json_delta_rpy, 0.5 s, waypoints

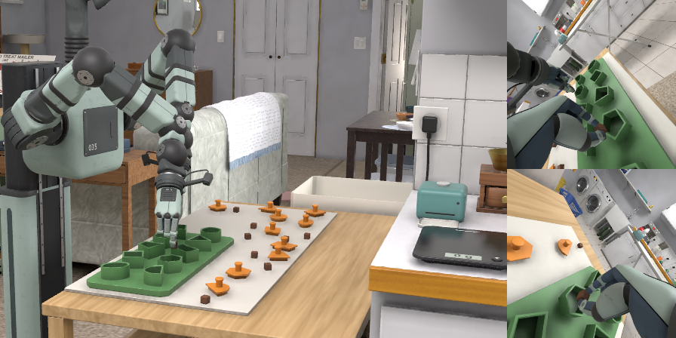R 543 -276 843, 0 0 -100, 47 -88 0, 4, tips 13 28 104, 14 50 105, 6 38 53, -8 36 47. L 432 -120 850, -1 0 -100, -48 88 1, 4, tips 13 -27 105, 13 -49 106, 6 -38 53, -9 -36 47. Base. Camera 1435 -1622 1305, -45 87 -18, 89 46 2

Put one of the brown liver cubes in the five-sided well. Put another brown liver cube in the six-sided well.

{"right": {"position": {"x": -2.1, "y": -12.5, "z": -34.5}, "rotation": {"roll": -0.2, "pitch": 0.2, "yaw": -4.7}, "grip": 0.00, "thumb": {"thumb_x": 0.8, "thumb_y": 9.7, "thumb_z": -3.2}, "index": {"index_x": 1.4, "index_y": -9.8, "index_z": -3.4}, "middle": {"middle_x": 0.0, "middle_y": 0.0, "middle_z": -0.1}, "ring": {"ring_x": 0.0, "ring_y": 0.0, "ring_z": -0.1}}, "left": {"position": {"x": -4.5, "y": -16.5, "z": -32.2}, "rotation": {"roll": -0.5, "pitch": 0.1, "yaw": -6.9}, "grip": 0.00, "thumb": {"thumb_x": 1.1, "thumb_y": -12.3, "thumb_z": -3.3}, "index": {"index_x": 2.0, "index_y": 12.0, "index_z": -4.1}, "middle": {"middle_x": 0.0, "middle_y": 0.0, "middle_z": -0.1}, "ring": {"ring_x": 0.0, "ring_y": 0.0, "ring_z": -0.1}}, "base": {"forward": -0.1, "left": 0.2, "turn_left": 0.0}}
